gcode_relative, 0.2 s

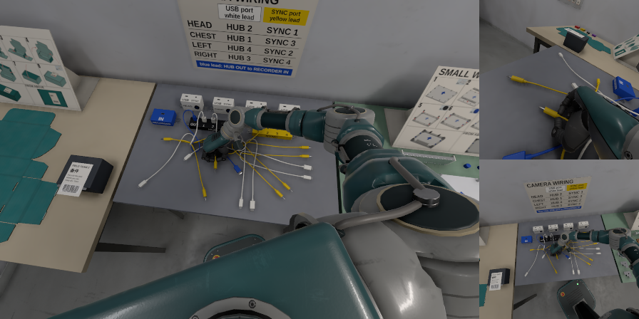R 453 -34 -3, -28 9 -96, 26 97 1, 0, tips 18 36 106, 19 55 107, 7 44 67, -10 42 59, -22 40 52. Base. Head -18 65. Camera 111 -22 742, 39 -13 -91, -31 -95 0

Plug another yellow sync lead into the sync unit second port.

G91 G1 X-2.7 Y0.3 Z1.4 A0.6 B1.5 C0.5 S9.1
M100 (thumb) -0.4 -3.7 1.7
M100 (index) -0.3 4.4 0.9
M100 (middle) -1.0 -0.6 3.5
M100 (ring) 0.1 -1.6 2.9
M100 (little) -0.1 0.4 3.6
